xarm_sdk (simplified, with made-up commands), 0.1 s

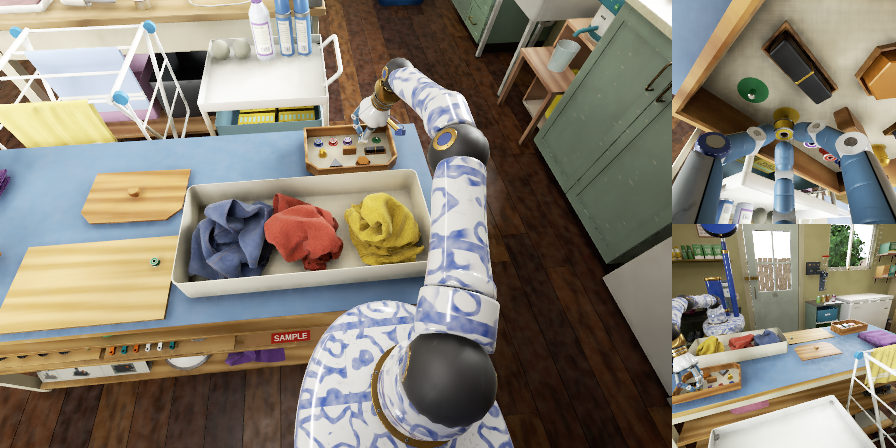R 773 -10 42, 29 24 -93, -31 94 14, 12, tips 0 -17 146, 16 8 146, -6 3 142. Base. Camera 10 144 738, 54 -5 -84, -10 -100 0
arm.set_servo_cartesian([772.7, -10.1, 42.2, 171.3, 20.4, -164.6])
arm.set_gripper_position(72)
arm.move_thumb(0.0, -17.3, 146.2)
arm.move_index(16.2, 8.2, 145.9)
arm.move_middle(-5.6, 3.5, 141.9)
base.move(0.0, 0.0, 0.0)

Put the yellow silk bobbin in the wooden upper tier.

arm.set_servo_cartesian([773.6, -10.2, 41.8, 170.9, 19.5, -164.7])
arm.set_gripper_position(0)
arm.move_thumb(0.0, -10.3, 142.9)
arm.move_index(8.4, -1.0, 140.9)
arm.move_middle(-5.5, 3.5, 141.9)
base.move(-0.1, 0.2, 0.0)
